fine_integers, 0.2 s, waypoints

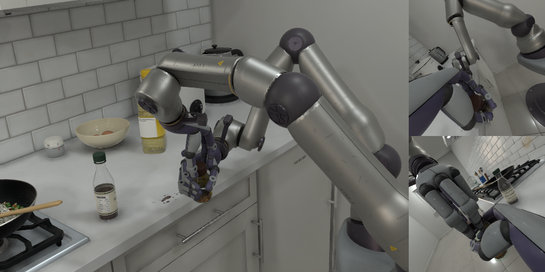R 451 -60 993, -30 90 -31, 95 32 0, 10, tips 17 40 134, 24 68 137, 6 64 135, -13 69 132. L 456 -71 1041, -3 -1 -100, 31 95 -1, 49, tips 16 -19 136, 25 -84 138, 5 -85 138, -11 -31 88. Camera 286 935 1505, 14 -92 -35, -99 -13 -7
45092,-6003,99262,-11544,-16005,-8344,967,1670,4005,13353,2398,6807,13692,550,6439,13466,-1348,6949,13154,45610,-7052,104126,-4959,-30760,164,4887,1603,-1931,13650,2545,-8393,13777,550,-8544,13797,-1089,-3066,8804

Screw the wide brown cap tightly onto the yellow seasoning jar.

45064,-6015,99279,-11549,-16018,-8353,0,1846,5891,12638,2295,5362,13249,550,6047,13307,-1365,6450,13001,45816,-6972,104126,-2124,-31095,201,4753,1607,-1889,13632,2521,-8439,13790,550,-8277,13796,-1085,-3086,8851
